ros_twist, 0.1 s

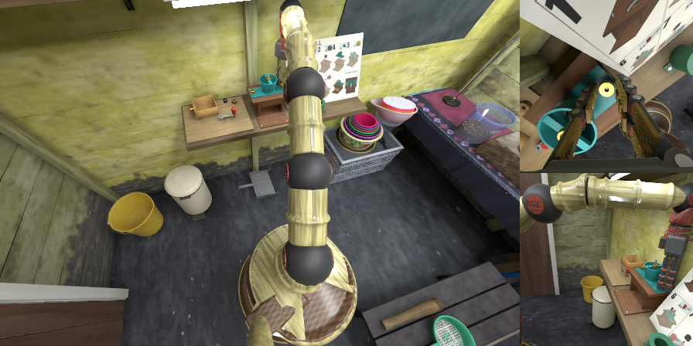R 706 -446 921, 1 0 -100, -86 -52 0, 30. Base. Camera 36 147 1485, 44 -30 -84, -56 -83 0

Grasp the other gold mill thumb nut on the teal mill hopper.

twist: {linear: {x: 0.002, y: -0.003, z: -0.002}, angular: {x: 0.00, y: 0.00, z: 0.11}}
gripper: {position: 0.016}
cmd_vel: {linear: {x: 0.000, y: 0.000}, angular: {z: 0.00}}
